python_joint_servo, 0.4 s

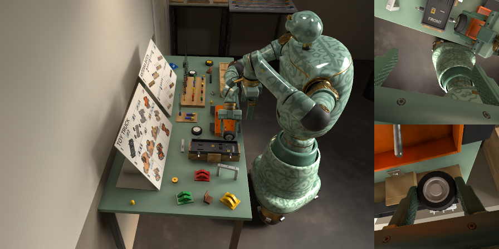R joints 76 2 -77 88 -132 65 157, 462 202 59, 5 70 -71, -100 8 1, 55. L joints 138 60 -97 115 164 -131 105, 422 277 285, 0 0 -100, 0 -100 0, 110. Torso joints 232. Base. Camera 684 1204 1017, -1 -75 -66, -100 2 0
right.servo_j([1.318, 0.030, -1.347, 1.540, -2.298, 1.133, 2.743])
right.gripper.move(0.055)
left.servo_j([2.408, 1.040, -1.688, 2.005, 2.861, -2.281, 1.834])
left.gripper.move(0.110)
torso.move(0.232)
base.move(0.000, 0.000, 0.000)

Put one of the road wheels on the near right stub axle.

right.servo_j([1.320, -0.016, -1.348, 1.490, -2.301, 1.127, 2.739])
right.gripper.move(0.045)
